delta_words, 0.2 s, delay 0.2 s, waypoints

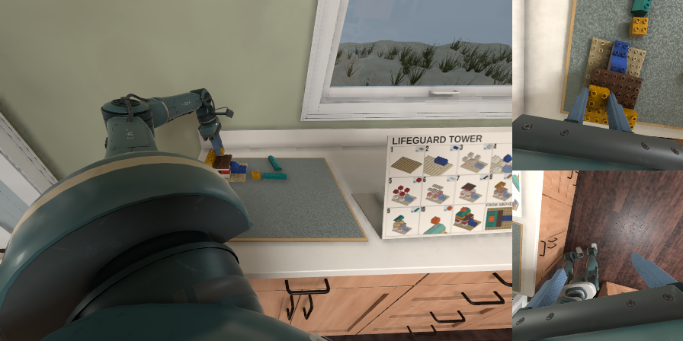R 445 33 -124, 0 100 0, 54 0 -84, 110. L -150 399 670, 22 98 -1, -5 0 -100, 31. Base. Head 57 37. Camera 499, 0 60 80, 100 0 0

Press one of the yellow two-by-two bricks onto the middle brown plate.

R right 0 L left 1 down 9 away 1 tipaway 0 close 30 B501500500
